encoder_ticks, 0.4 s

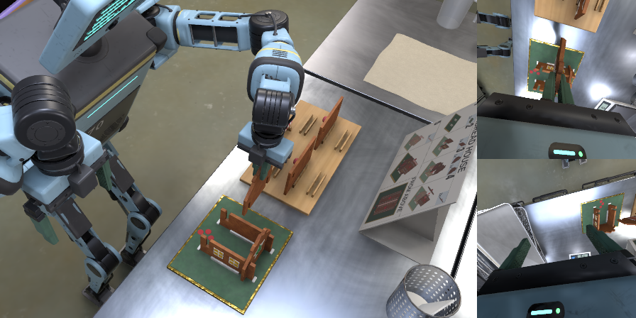R joints 169 55 -102 101 -52 115 -129, 379 -310 427, 1 0 -100, 0 100 0, 110. L joints 126 19 -87 86 100 -98 -23, 520 67 218, -1 0 -100, 100 0 -1, 7. Torso joints 424. Base. Camera 767 -546 1045, -29 57 -77, 85 52 7
3969,2673,884,3197,1453,3353,583,110,3482,2269,1057,3021,3191,937,1788,7,424,0,0,2048

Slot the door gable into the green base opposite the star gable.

3974,2671,887,3193,1454,3357,583,110,3491,2144,1054,3015,3207,964,1908,7,422,0,0,2048
